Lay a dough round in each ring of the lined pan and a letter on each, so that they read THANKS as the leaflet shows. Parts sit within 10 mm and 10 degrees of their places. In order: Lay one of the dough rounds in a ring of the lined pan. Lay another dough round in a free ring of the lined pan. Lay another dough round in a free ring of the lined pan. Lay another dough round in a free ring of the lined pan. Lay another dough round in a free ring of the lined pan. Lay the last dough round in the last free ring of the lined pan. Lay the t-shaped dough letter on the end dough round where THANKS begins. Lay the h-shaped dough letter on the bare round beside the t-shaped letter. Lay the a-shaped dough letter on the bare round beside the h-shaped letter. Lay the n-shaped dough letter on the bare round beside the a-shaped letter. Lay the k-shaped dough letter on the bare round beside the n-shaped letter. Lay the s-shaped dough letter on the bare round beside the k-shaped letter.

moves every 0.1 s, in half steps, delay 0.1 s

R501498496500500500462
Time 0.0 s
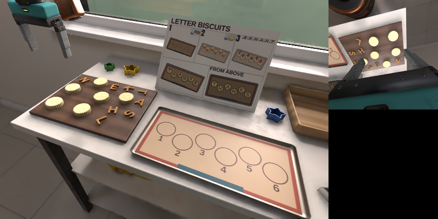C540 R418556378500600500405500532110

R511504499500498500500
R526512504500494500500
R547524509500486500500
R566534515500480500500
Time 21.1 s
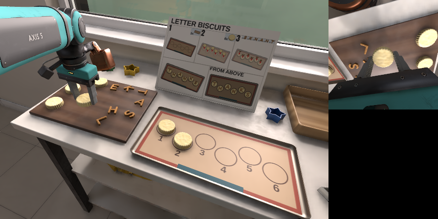C540 R438593370499600500406499533056

R501496498500500500500
hold
R503496497
R520492492500502500500
R542486486500504500500
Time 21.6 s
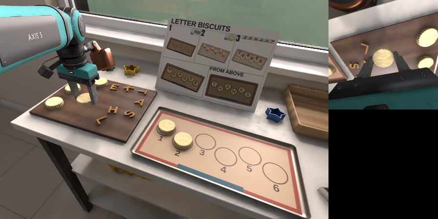C540 R438592370500600500406500534056

R570482479500508500500
R595482472500510500500
R616486467500512500500
R632490463500512500500
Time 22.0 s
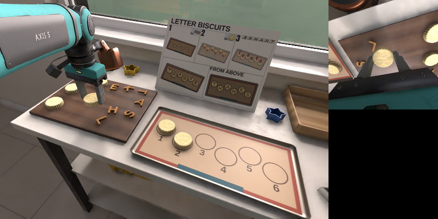C540 R446590367500600500407499537056

R639494461501512498500
R643496461501512498500
R644498459499512497500
R646498459499512497500
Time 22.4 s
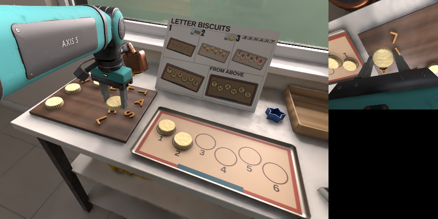C540 R464589363499600500409499542056

R646498459499512497500
R646498459499512497500
R646498459501512498500
R644500459501512498500
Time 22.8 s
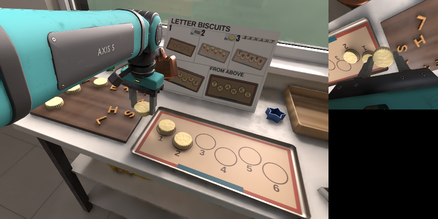C540 R490589356499600500413499549056

R644502459501512498500
R641506460499512497500
R636512463499512497500
R629520465499512497500
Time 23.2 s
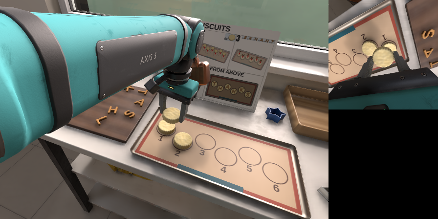C540 R512590350499600501416499554056

R616530468499512497500
R600540472498512499500
R575550478498510499500
R551558485500508500500
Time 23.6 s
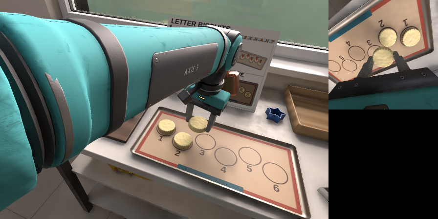C540 R531594344499600500420499560056

R528560492
R512554496501504498500
R503546497
R499534497501500498515
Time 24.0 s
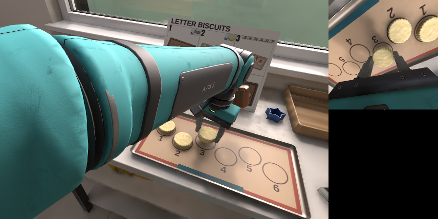C540 R537603343499600500422499563056

R498522499500500500513
hold
R498502499500500500500
hold
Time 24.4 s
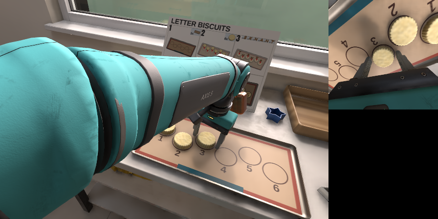C540 R538608343500600500422500563069

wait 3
R498498499
hold
hold
R496478499
R496454501
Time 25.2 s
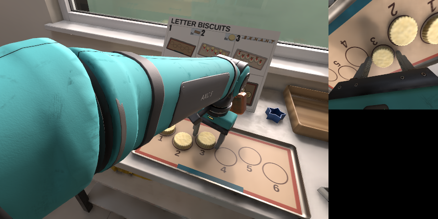C540 R538608343500600500422500563069

R484428510
R468414519500502500500
R441416540500506500500
R417428555500508500500
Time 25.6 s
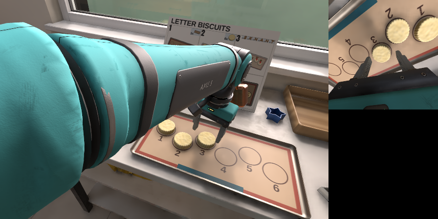C540 R537602343500600500422500563069

R397448571500510500500
R388466577500510500500
R383480582500510500500
R380490583500510500500
